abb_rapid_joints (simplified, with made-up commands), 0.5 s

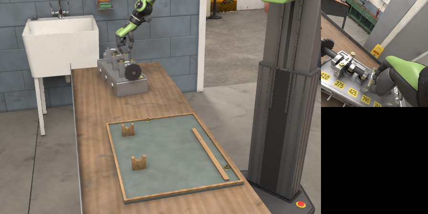R joints -59 97 80 -7 118, 367 -623 1020, -1 -2 -100, 89 -45 0, 8, tips 15 31 124, 15 63 125, 7 45 71, -10 41 65. Torso joints 907. Base. Camera 1548 729 1562, -66 -62 -43, -68 73 -1
MoveAbsJ [-58.6,96.7,80.1,-7.0,118.0], v10, fine, tool0;
g_MoveTo 8.1;
Set_thumb [15.4,30.8,124.0];
Set_index [15.4,63.1,125.0];
Set_middle [6.6,44.6,71.4];
Set_ring [-10.2,40.7,64.7];
Set_torso [906.9];
Set_base [0.0,0.0,0.0];

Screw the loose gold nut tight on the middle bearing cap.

MoveAbsJ [-58.6,96.7,80.1,-7.1,117.9], v20, fine, tool0;
g_MoveTo 8.4;
Set_thumb [14.9,30.1,124.0];
Set_index [15.4,62.7,125.0];
Set_middle [6.5,43.3,74.1];
Set_ring [-9.7,40.2,65.9];
Set_torso [901.9];
